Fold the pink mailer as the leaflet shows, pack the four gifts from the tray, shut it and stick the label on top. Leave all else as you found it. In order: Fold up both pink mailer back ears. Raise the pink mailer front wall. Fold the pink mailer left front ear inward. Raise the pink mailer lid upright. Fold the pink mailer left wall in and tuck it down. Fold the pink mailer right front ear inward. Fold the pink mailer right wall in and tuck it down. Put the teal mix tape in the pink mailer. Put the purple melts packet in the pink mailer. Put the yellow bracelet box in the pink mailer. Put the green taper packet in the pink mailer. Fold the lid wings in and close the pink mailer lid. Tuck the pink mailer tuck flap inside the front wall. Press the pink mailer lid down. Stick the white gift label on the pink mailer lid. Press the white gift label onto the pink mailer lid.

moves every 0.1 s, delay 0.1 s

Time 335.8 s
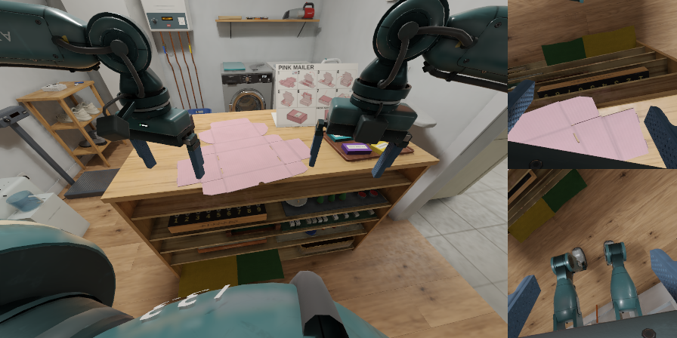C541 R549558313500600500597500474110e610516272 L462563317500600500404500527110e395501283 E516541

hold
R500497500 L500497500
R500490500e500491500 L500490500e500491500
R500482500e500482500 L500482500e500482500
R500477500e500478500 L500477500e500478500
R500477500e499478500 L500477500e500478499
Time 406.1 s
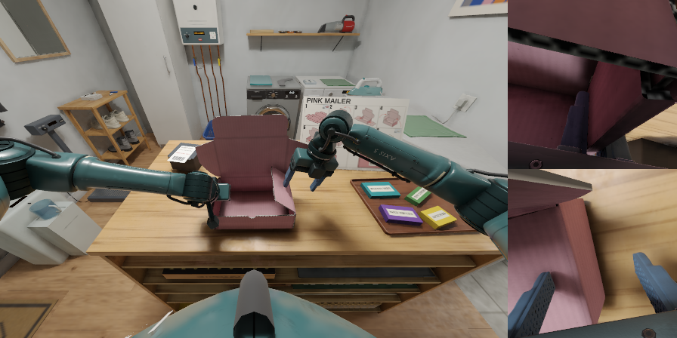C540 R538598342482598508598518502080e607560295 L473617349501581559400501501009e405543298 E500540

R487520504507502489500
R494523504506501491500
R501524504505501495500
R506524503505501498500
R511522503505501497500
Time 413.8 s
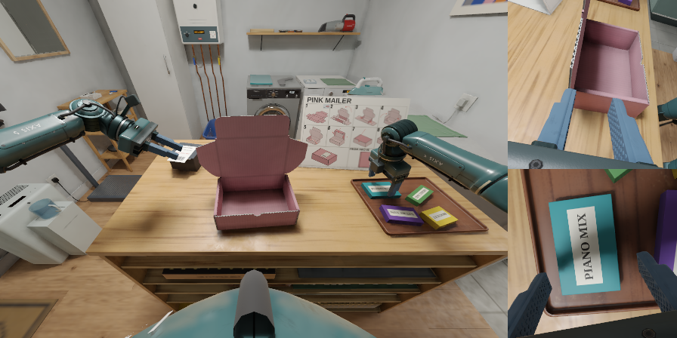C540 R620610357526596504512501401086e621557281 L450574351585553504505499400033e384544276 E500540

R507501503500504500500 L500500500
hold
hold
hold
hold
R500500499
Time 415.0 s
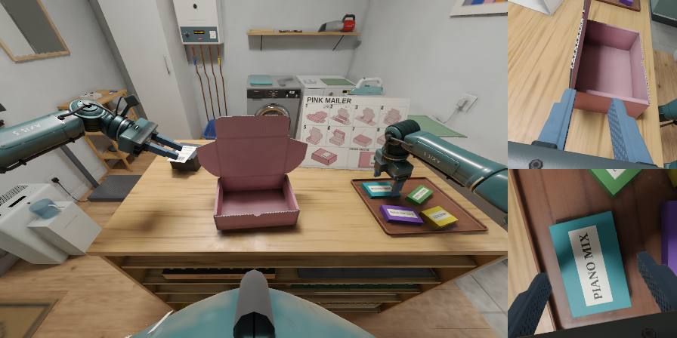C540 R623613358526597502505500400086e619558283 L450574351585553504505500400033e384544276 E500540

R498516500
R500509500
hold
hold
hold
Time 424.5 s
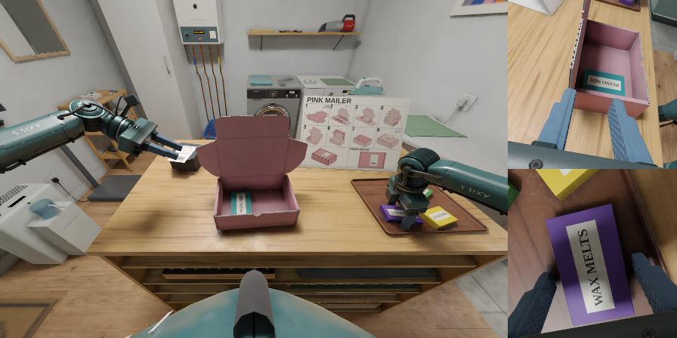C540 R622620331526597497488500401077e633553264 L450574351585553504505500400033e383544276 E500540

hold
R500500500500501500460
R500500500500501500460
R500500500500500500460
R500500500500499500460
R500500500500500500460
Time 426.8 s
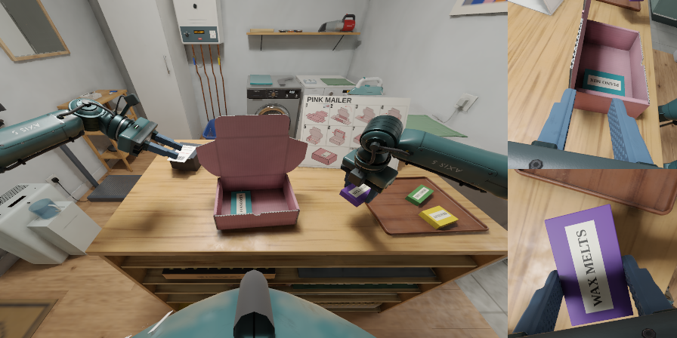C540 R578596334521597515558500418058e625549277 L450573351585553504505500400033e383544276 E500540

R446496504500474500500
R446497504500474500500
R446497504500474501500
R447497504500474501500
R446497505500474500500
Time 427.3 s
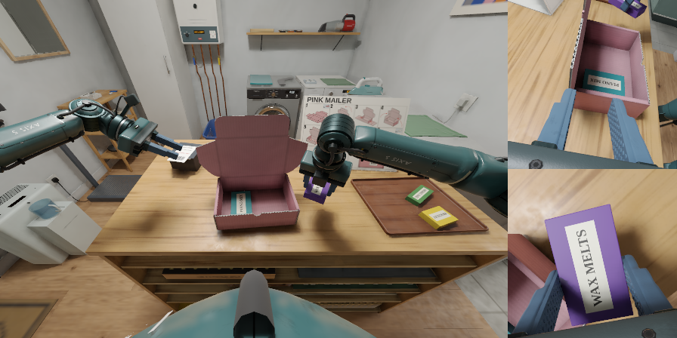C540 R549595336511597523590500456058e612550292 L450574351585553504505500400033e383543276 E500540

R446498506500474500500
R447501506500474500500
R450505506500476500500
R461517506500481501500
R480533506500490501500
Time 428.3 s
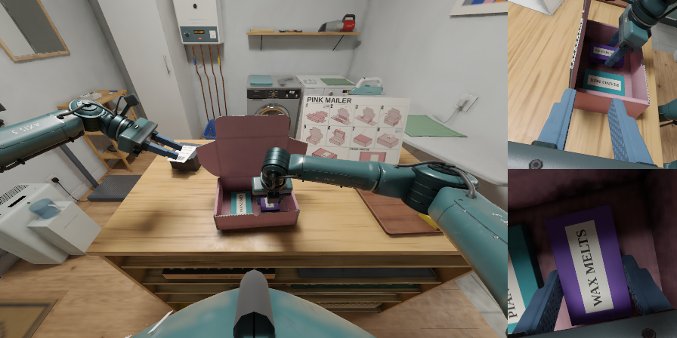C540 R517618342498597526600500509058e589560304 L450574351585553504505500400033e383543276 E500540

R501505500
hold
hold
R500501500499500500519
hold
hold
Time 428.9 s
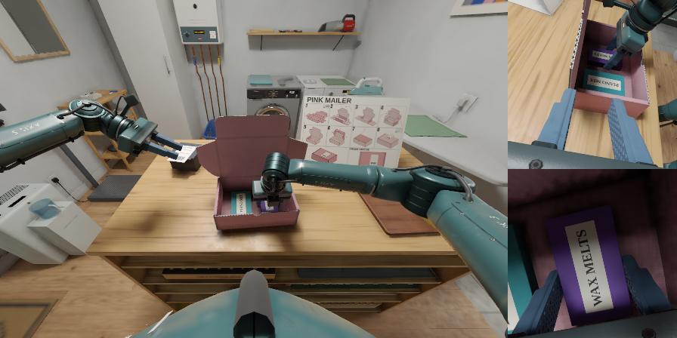C540 R517620342498597526600500509063e589562303 L450574351585553504505500400033e383543276 E500540

hold
hold
hold
R500488499
R500467497
R501452496500501500500
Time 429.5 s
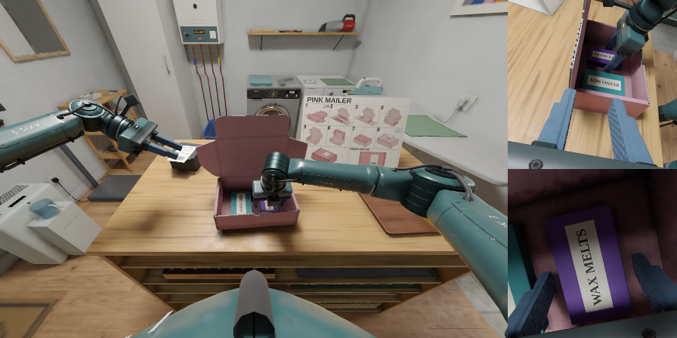C540 R517618341498597525600500509077e589561303 L450574351585553504505500400033e383543276 E500540

R502449496
R511457495500503500500
R528471495499508500500
R542486495499512500500
R550495494499514501500
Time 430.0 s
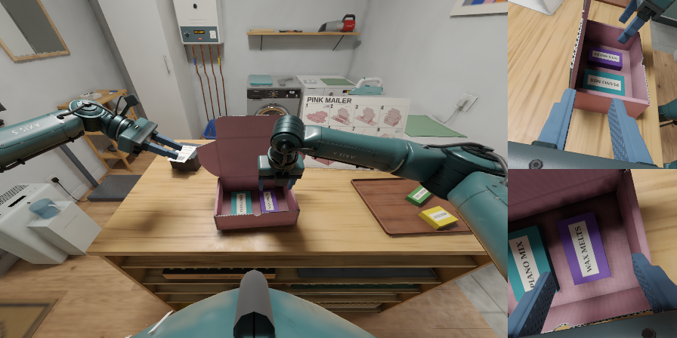C540 R523595339499597526600500503077e595550303 L450574351585553504505500400033e384543276 E500540

R551500494499515501500
R551502494498515500500
R551502495498515500500
R551502496499515500500
R551502496499514500500
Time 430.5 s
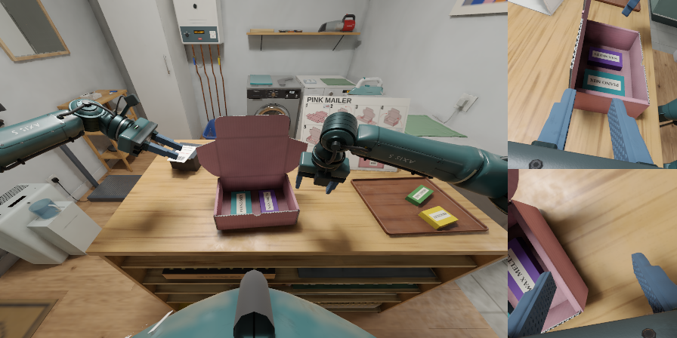C540 R551594336505597523597501475077e615549290 L450574351585553504505500400033e383543276 E500540

R551502496499514501500
R552502496499515501500
R552502496499515500500
R551502496499515500500
R551502496499515500500
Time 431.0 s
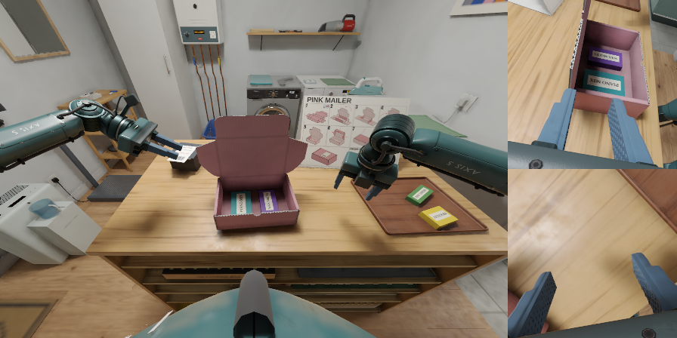C540 R579595334509598519586502449077e629548272 L450573351585553504505500400033e383543276 E500540

R551502495499514500500
R552502495499514500500
R551502496499515501500
R551502496499515501500
R551502496498515500500
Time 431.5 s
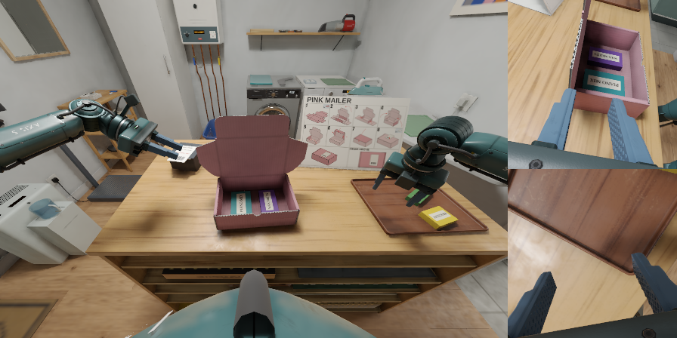C540 R608597332512598514568502427077e636547258 L450573351585553504505500400033e383543276 E500540

R551502496498514500500
R551502495499514500500
R551501495500515500500
R549505496499514500500
R546511496499513500500
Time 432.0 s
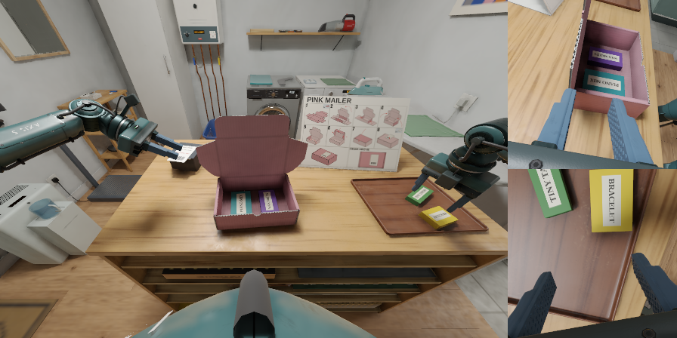C540 R636597329514599508545501411077e638546251 L450573351585553504505500400033e383543276 E500540

R534521497499510500500
R518533498
R505531500500501499500
R501516500
hold
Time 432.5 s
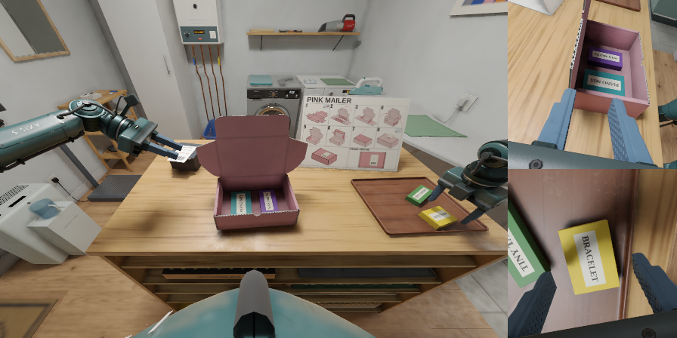C540 R651610328515599504531500405077e637548252 L450574351585553504505500400033e383543276 E500540

hold
hold
R499508500500501500500
R498515500500502500500
R498517500
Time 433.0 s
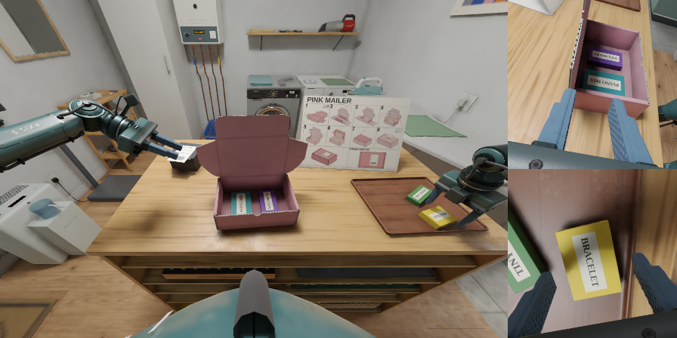C540 R651613328515599504530500405077e637548252 L450574351585553504505500400033e383543276 E500540

R499515500
R500508500
hold
R500500500
hold
R500500500500500500460
R500500500500500500460
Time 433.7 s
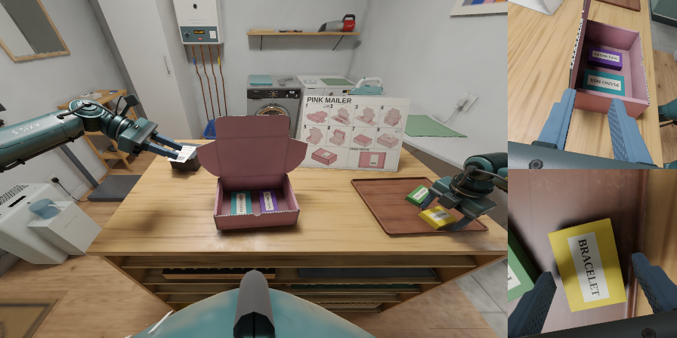C540 R651618328515599504529500404077e637550253 L450574351585553504505500400033e383543276 E500540

R500500500500500500460
R500500500500500500460
R500500500500500500460
R500500500500500500490
R500500500500500500490
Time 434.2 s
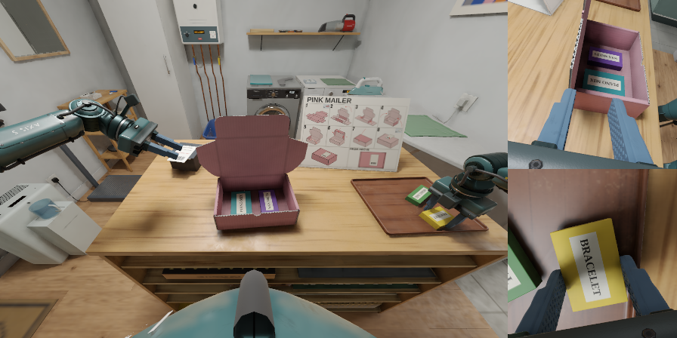C540 R651618328515599504529500404055e637550253 L450574351585553504505500400033e383543276 E500540

R500500500500500500490
R500499500
R500495500
R500488500
R500471500
R496456500500499500500
R481458501500495500500
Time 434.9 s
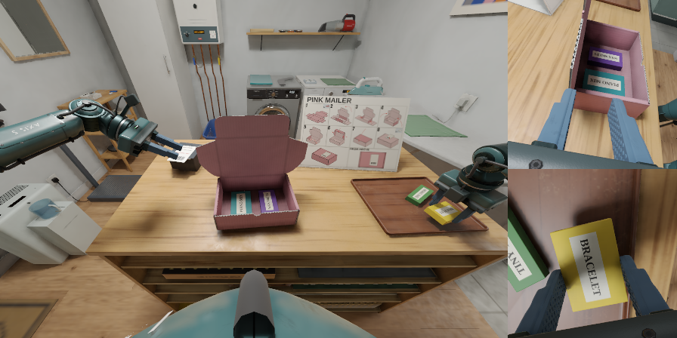C540 R650609328515599505530500404055e637548252 L450574351585553504505500400033e383543276 E500540

R466469503500492500500
R455483504500489500500e500496503
R448493504500487501500e499497506
R446498503500487501500e498499509
R446498503499487501500
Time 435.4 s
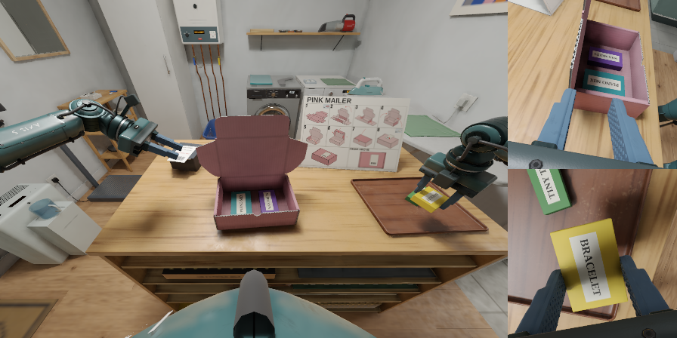C540 R628597329514599508547500412055e637545252 L450574351585553504505500400033e383543276 E500540

R447498503499487500500
R447498504500487500500
R447498504500487501500
R447498503500487501500
R447498503500487500500
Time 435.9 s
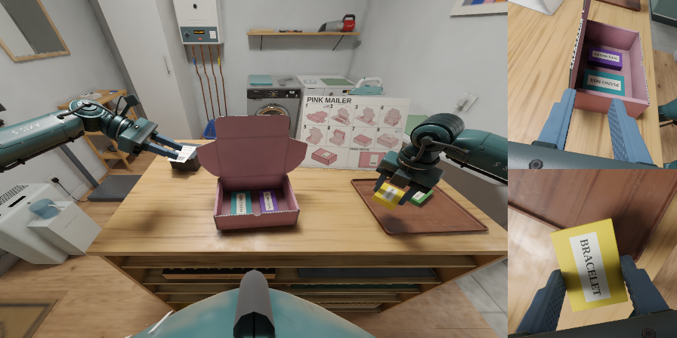C540 R599596331512599510568500426055e634547262 L450574351585553504505500400033e383543276 E500540

R446498504500486500500
R446498503500487501500
R447498503500487501500e480501531
R447498503500487501500
R446498503500487500500
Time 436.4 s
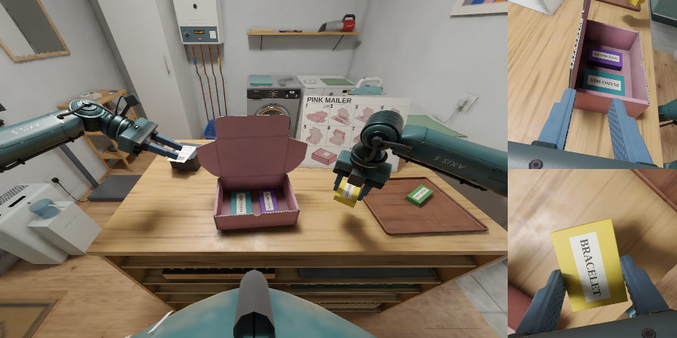C540 R567595332508599513585500448055e622549282 L450574351585553504505500400033e383543276 E500540

R447498504500487500500
R447499504500487500500
R447499504500486501500
R447499504500486501500
R447499504500487500500
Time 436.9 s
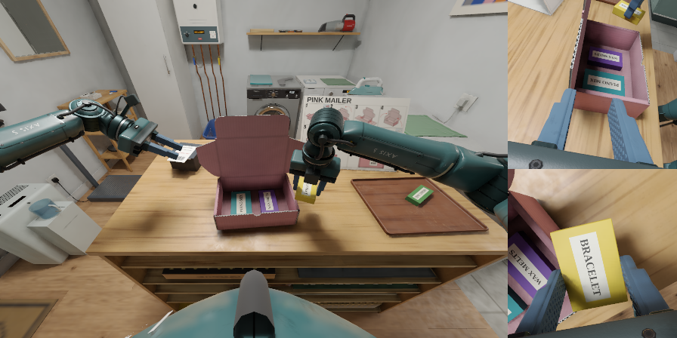C540 R540594334505599514595500469055e607551296 L450574351585553504505500400033e383543276 E500540

R446500504501487500500
R446500504501487501500
R447499503500487501500
R447499503500487500500
R449502504500487500500
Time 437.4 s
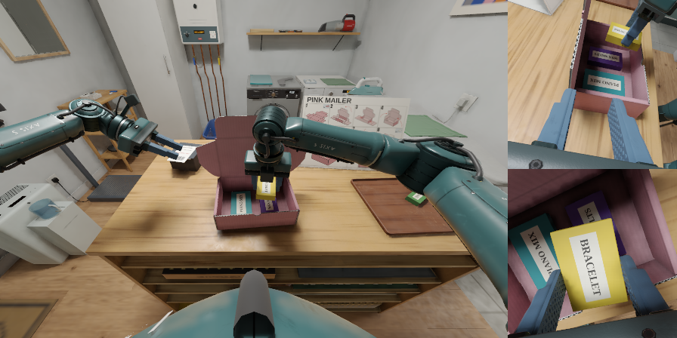C540 R511594336501599515600500494055e584550307 L450574351585553504505500400033e383543276 E500540

R458513505500489501500
R469526505501492501500
R484537506501496500500
R496541506
R501533504
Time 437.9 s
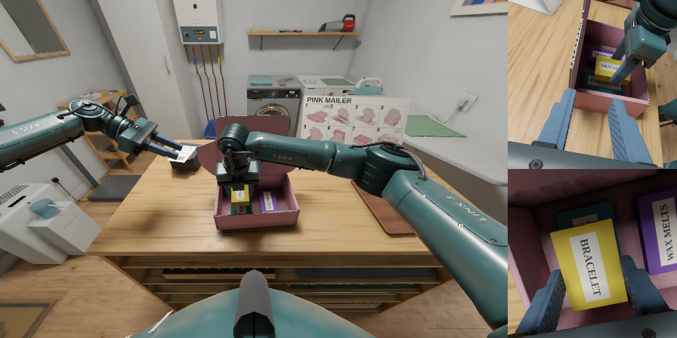C540 R494606339499599515600499509055e566554310 L450574351585553504505500400033e383543276 E500540

R501521501
R501510500
hold
hold
R500501500500500500516
hold
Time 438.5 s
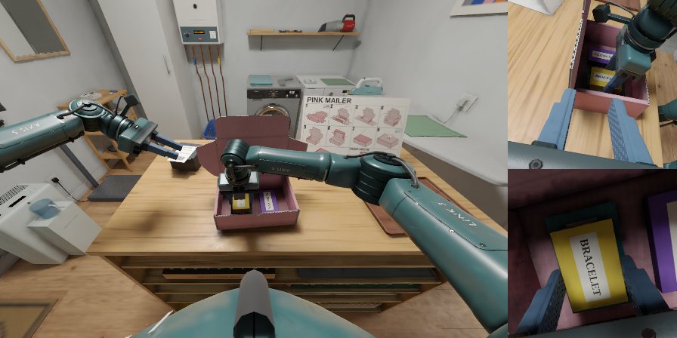C540 R494614340499599516600500508055e566558309 L450574351585553504505500400033e383543276 E500540

hold
hold
R500496499
R500477497
R502457496
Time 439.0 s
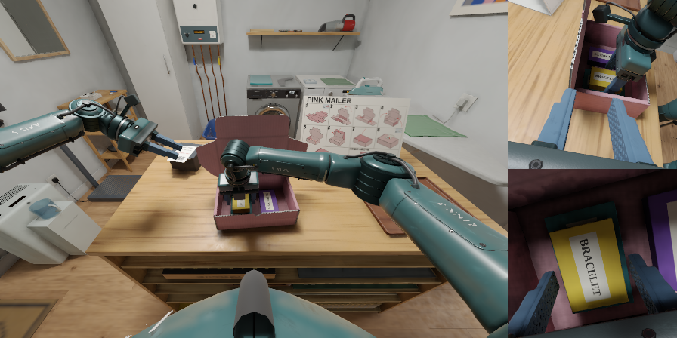C540 R494614339499599516600500508071e566558309 L450574351585553504505500400033e383543276 E500540

R511452496500502500500
R523460497500505500500
R538478500500507500500
R549494503500509500500
R553500504500511499500
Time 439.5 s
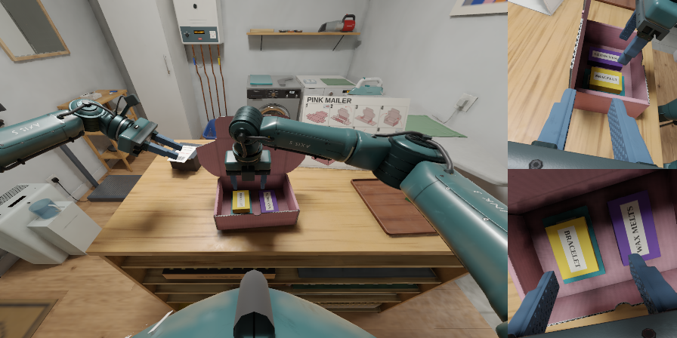C540 R504594338500599517600500502071e575548309 L450574351585553504505500400033e384543276 E500540

R554501504501511499500
R554501503501510499500e542503483
R554501503500510499500e539504481
R553501504500511499500
R553502505501511499500
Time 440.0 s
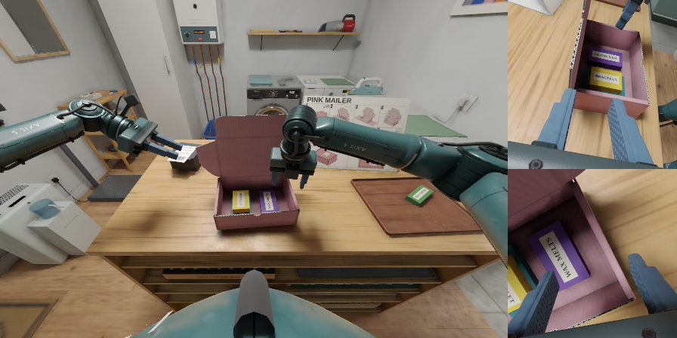C540 R533594340504598518598499482071e599550301 L450574351585553504505500400033e383543276 E500540

R554502505501511499500
R554502505501510499500
R554502505501510499500
R554503505501511499500
R553503505501511499500
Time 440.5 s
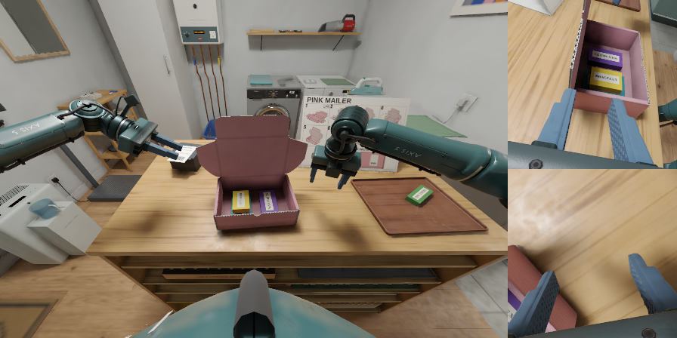C540 R563595343509598518593499463071e617549288 L450574351585553504505500400033e383543276 E500540

R554503505501510499500
R554502505501510499500
R554502505501511500500
R553503505501511500500
R554503505501510499500
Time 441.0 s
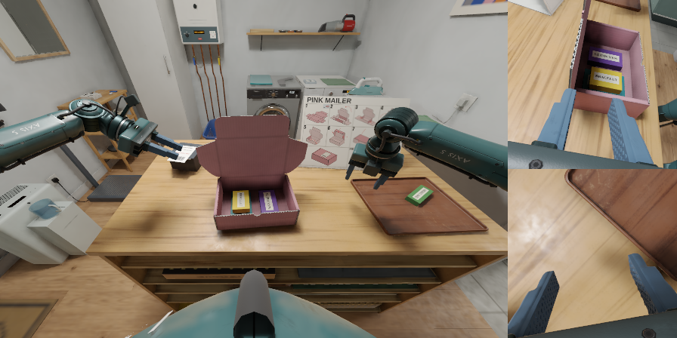C540 R592597346513598518583499444071e627549275 L450574351585553504505500400033e383543276 E500540

R554503505501510499500
R553503505501510499500
R553503505501511499500
R553502505501511499500
R553502505501510499500
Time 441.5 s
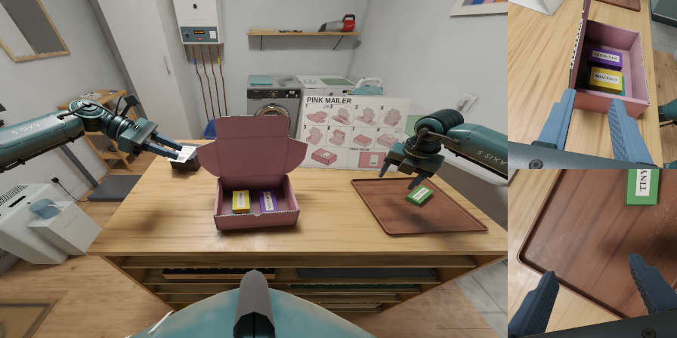C540 R622598349517597516570499429071e631548268 L450574351585553504505500400033e383543276 E500540

R553503505501510499500
R551506505501510499500
R546511505501509499500
R531524503501506499500
R516534501500503499500
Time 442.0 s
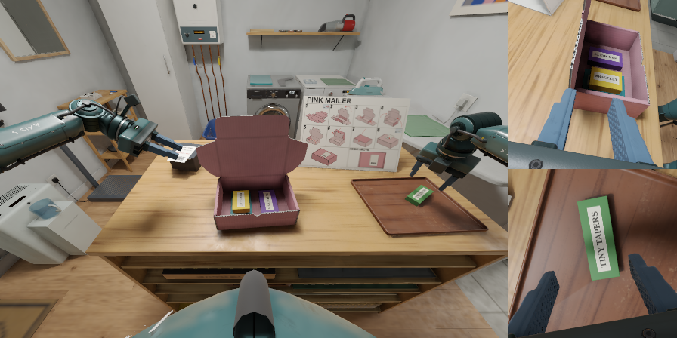C540 R650601352521597514556500417071e630549270 L450574351585553504505500400033e383543276 E500540

R505524501
R500509501
R499501500
hold
R500502500500501500492
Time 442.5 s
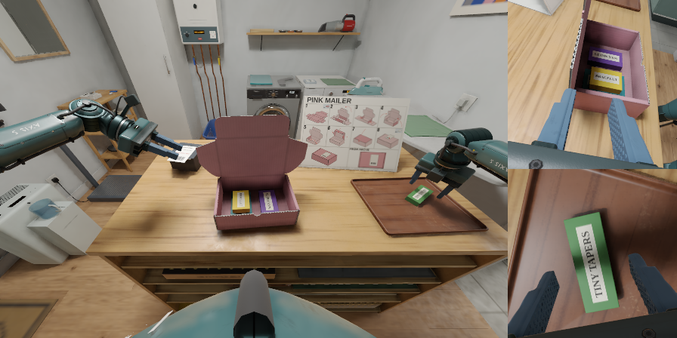C540 R655611353522597514553500415071e629552272 L450574351585553504505500400033e383543276 E500540

R498511499
R496520499
R497521500
R499516500
R500508500
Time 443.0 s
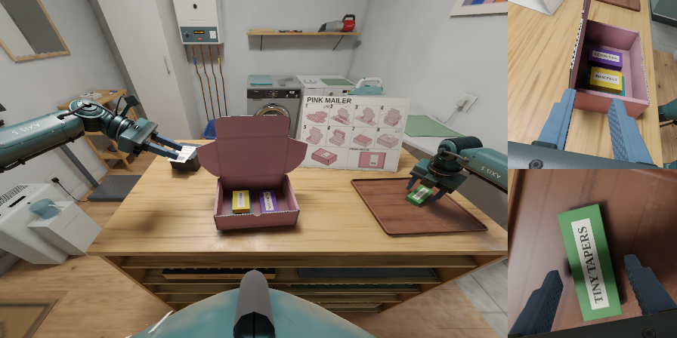C540 R654618352522597513552500415063e628555272 L450574351585553504505500400033e383543276 E500540

hold
hold
R500500500500500500460
R500500500500500500460
R500500500500500500460
R500499500500500500460
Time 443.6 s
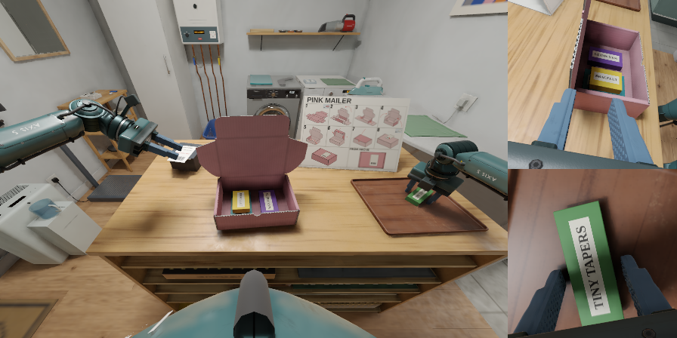C540 R654620352522597513552500415048e628555272 L450574351585553504505500400033e383543276 E500540

R500499500500500500460
R500500500500500500490
R500500500500500500490
R500500500500500500490
R500499500
R500495500
R500487500
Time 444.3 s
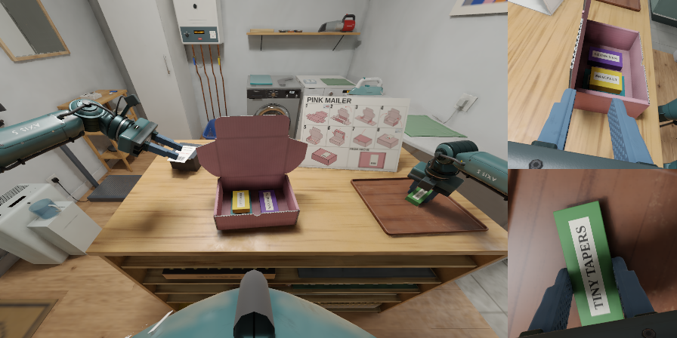C540 R654620352522597513552500415040e628555272 L450574351585553504505500400033e383543276 E500540

R499471500
R496458500500499500500
R484458498500496500500e507482492
R470468497500493500500
R458481496500491500500
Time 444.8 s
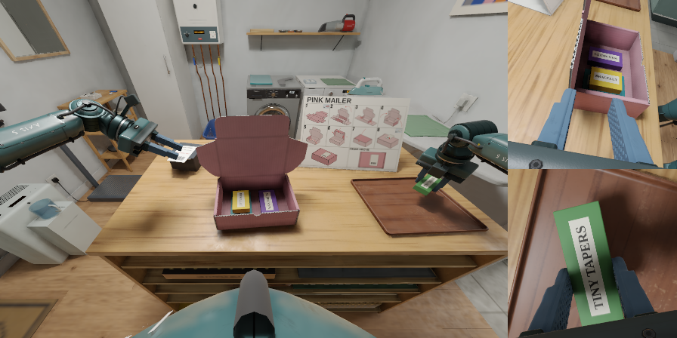C540 R651603352522597514555500416040e630549270 L450573351585553504505500400033e383543276 E500540

R452492496500489500500
R449498496500488500500
R449499496500488501500
R448498496499488501500
R448498495499488501500
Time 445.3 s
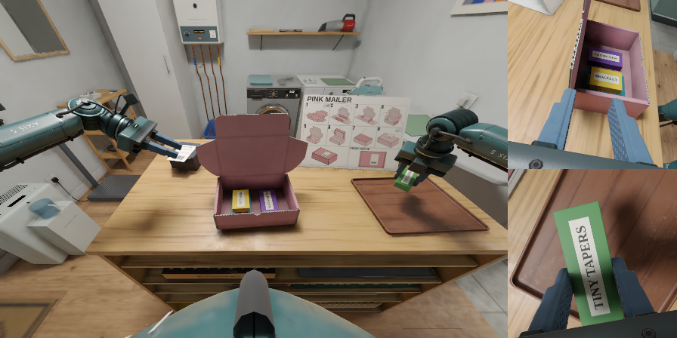C540 R622597349518596519572500431040e632547267 L450573351585553504505500400033e383543276 E500540

R449498495500489501500
R450498495500489500500
R449497496500488500500
R449497496500488501500
R449497496500488501500
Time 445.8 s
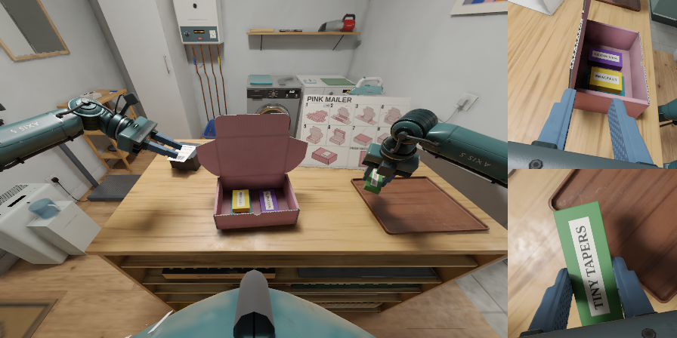C540 R597596346514596522585500447040e629548271 L450573351585553504505500400033e383543276 E500540

R449497496500488500500
R449497495500488500500
R449498495500488500500
R449498495500488501500
R449498496500489501500
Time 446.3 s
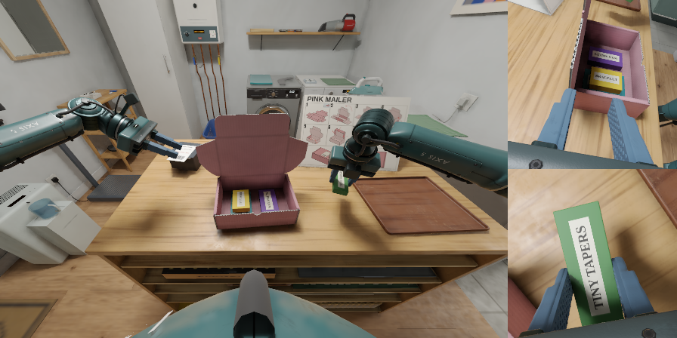C540 R568595343509596525595500468040e621549283 L450573351585553504505500400033e383543276 E500540

R449497496500489500500e474499525
R449498496500488500500e473497524
R449498496500488500500
R449499496500488500500
R449498497500488500500
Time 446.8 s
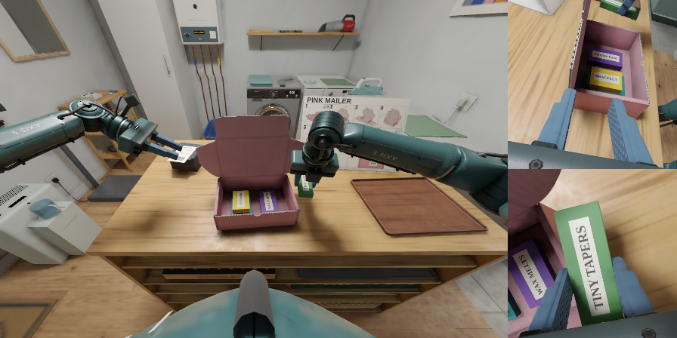C540 R540595341503597526599500490040e606550296 L450574351585553504505500400033e383543276 E500540

R452502498500489501500
R462515500500491501500
R476530502500494500500
R488539504
R496541505
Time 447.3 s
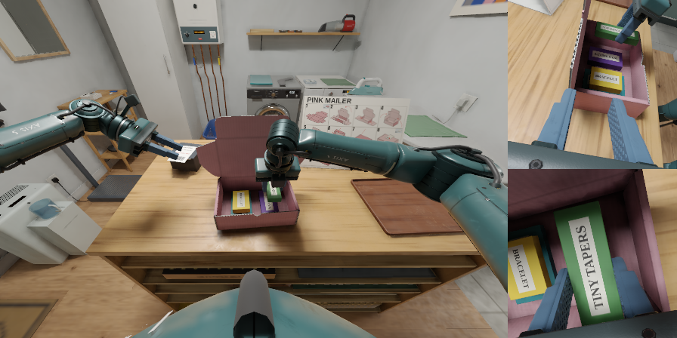C540 R518601340499597526600499508040e590553305 L450574351585553504505500400033e383543276 E500540

R500532503
R501519501
R501509500
hold
hold
